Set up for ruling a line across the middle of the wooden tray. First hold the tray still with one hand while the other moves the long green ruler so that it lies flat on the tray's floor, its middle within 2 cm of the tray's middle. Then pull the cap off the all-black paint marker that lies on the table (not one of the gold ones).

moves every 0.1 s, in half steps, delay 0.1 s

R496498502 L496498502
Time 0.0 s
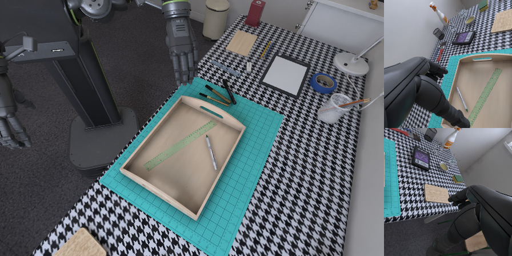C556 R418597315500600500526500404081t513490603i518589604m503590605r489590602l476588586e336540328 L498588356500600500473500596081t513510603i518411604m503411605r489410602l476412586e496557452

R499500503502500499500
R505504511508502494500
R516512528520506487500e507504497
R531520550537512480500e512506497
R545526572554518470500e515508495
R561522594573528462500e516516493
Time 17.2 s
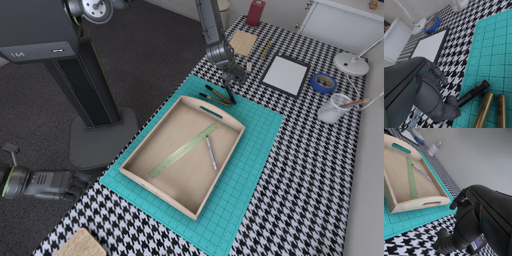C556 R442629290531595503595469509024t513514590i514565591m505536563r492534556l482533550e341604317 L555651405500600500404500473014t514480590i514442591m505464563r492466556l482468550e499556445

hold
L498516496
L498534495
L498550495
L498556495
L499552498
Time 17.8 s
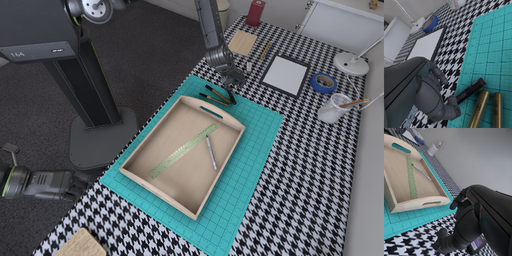C556 R442629290531595503595469509024t513514590i514565591m505536563r492534556l482533550e341604317 L555657404500600500404500473014t515480590i514442591m505464563r492466556l482468550e502562443

R496498502 L498544501499500498500
L498532501
L496522502
hold
hold
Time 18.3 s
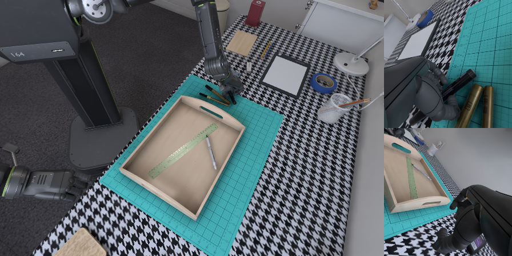C556 R442629290531595503595469509024t513514590i514565591m505536563r492534556l482533550e341604317 L555665403500600500404500473014t515480590i514442591m505464563r492466556l482468550e504567442

hold
Lt500499500i500501501
Lt500495500i500504501
hold
Li500504501
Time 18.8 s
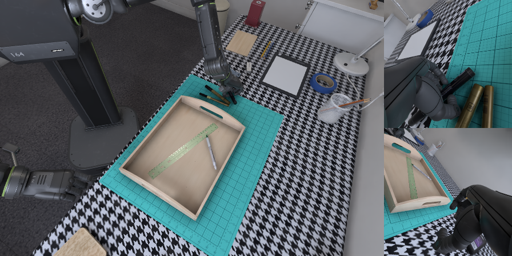C556 R442629290531595503595469509024t513514590i514565591m505536563r492534556l482533550e341604317 L555665404501600500404501473010t515476590i515444591m505464563r492466556l482468550e504567442

L496502500i500504500
Lt500498500i501504500
Li501504500
Lt500503501i501504501
Lt500503500i500502501
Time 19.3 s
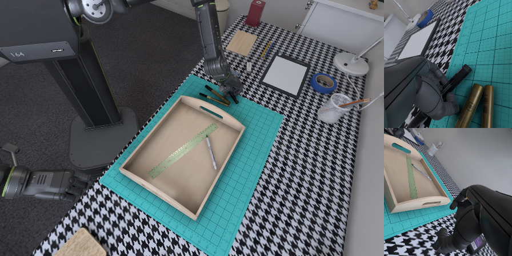C556 R442629290531595503595469509024t513514590i514565591m505536563r492534556l482533550e341604317 L555665403501600500404501473006t515474590i515448591m505464563r492466556l482468550e504567442

Lt500498499i500502499m500500499r500500499
Lt501492497i501506497m500500497r500500497l500500498
Lt501489496i501509496
Lm500500497l501500498
Lm500500497r500500498l501500498
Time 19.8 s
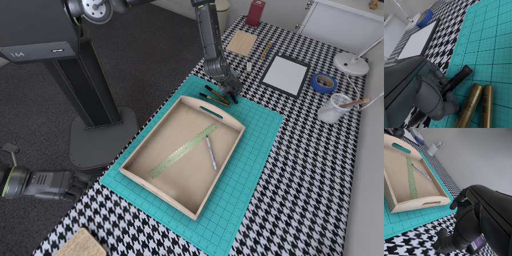C556 R442629290531595503595469509024t513514590i514565591m505536563r492534556l482533550e341604317 L555665403501600500404501473003t515473589i515450590m505464560r492466553l482468548e504567442

L498502501r500500498
Lt501492497i502508497m500500497r500500498l500500498
Lr500500498l500500498
hold
Lm500500498r500500498l500499498
